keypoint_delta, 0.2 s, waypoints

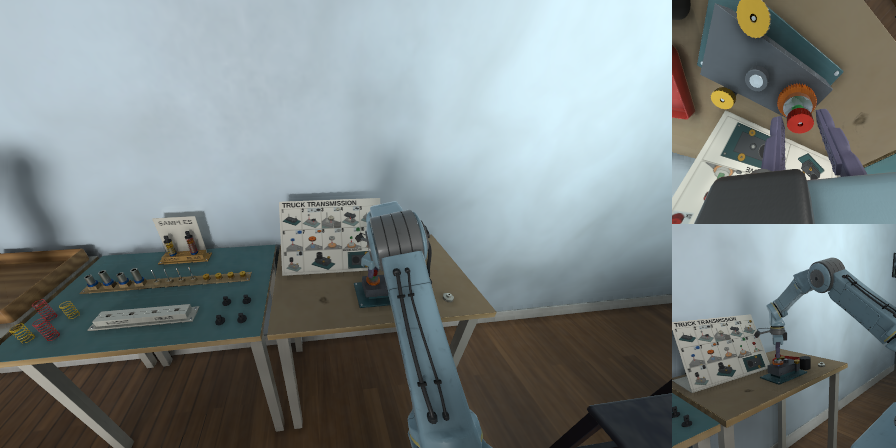R 143 575 663, 0 100 0, -61 0 -79, 33. Camera 1488, 0 51 86, 100 0 0

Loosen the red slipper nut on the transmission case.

R504500493517500479484500521
